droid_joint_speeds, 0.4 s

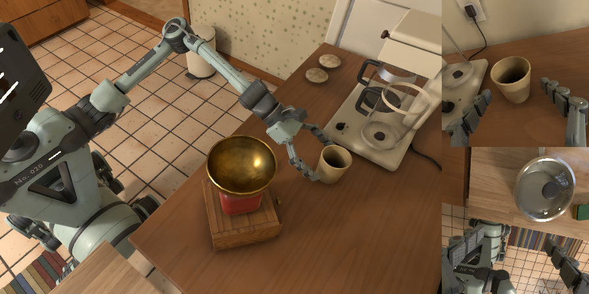R joints 163 25 -137 71 -32 110 -152, 467 -215 1115, 0 0 -100, 0 -100 0, 116. L joints -26 117 30 94 -101 36 -139, 710 462 944, 86 9 -50, 10 -99 0, 100. Torso joints 163. Camera 765 -1 1537, -39 46 -80, 78 63 -2

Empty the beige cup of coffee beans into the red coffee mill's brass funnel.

[0.00, 0.00, 0.00, 0.00, 0.00, 0.00, 0.00, 0.00, -0.24, 0.19, 0.05, -0.27, 0.18, -0.16, -0.10, 0.58, 0.000]
